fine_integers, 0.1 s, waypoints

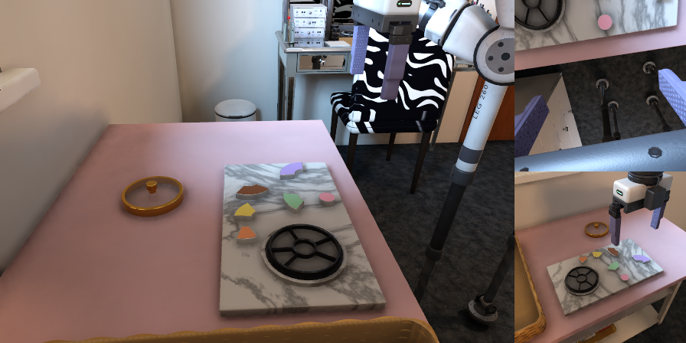R 546 102 251, 0 0 -100, 0 -100 0, 110. Base. Camera 786 622 413, -11 -85 -51, -99 13 0
54597,10214,25115,31399,16,7,11000,0,0,0

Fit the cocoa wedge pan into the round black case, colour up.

54576,10234,25125,31402,17,7,11000,1397,-1463,-238
